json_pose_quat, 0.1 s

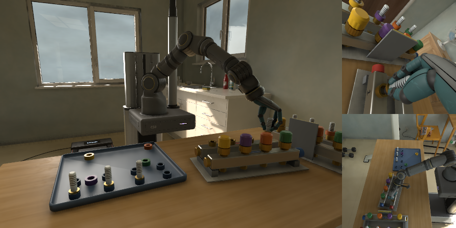R 559 254 111, 0 0 -100, 68 73 0, 6, tips 12 28 104, 20 44 105, 5 49 105. Base. Camera 1050 -328 307, -90 39 -21, 39 92 0
{"arm": {"position": [0.559, 0.254, 0.111], "rotation": [0.002, 0.368, 0.930, 0.001], "gripper": 0.006, "thumb": [0.012, 0.028, 0.104], "index": [0.020, 0.044, 0.105], "middle": [0.005, 0.049, 0.105]}, "base": [0.000, 0.000, 0.000]}

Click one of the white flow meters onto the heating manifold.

{"arm": {"gripper": 0.000, "thumb": [0.015, 0.042, 0.099], "index": [0.018, 0.035, 0.102], "middle": [0.005, 0.042, 0.102]}}
